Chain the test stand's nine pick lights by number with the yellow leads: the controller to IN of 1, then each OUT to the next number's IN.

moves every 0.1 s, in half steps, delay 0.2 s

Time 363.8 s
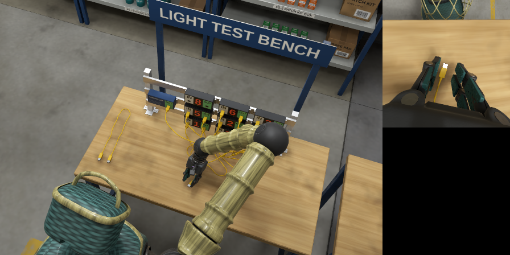C558 R507931445479595476424500565036e568777411

R500520500
R499510498
R499504498
hold
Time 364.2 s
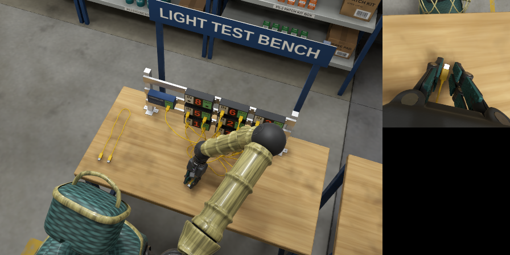C558 R508937445478595476426500567025e567781413

hold
hold
hold
R500500500500500500490
hold
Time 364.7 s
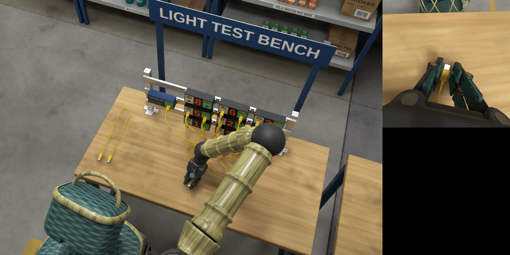C558 R508938445478595477426500567025e567781413

hold
R498498501500500500497
hold
hold
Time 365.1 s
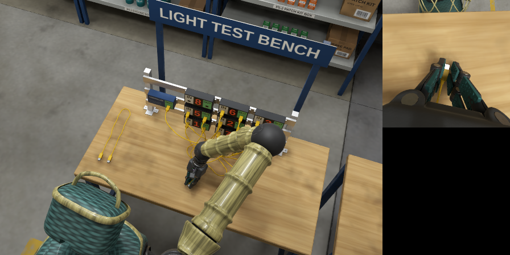C558 R508938445478595476426500567016e567781413

R500500500500500500496
R500500500500500500509
hold
hold
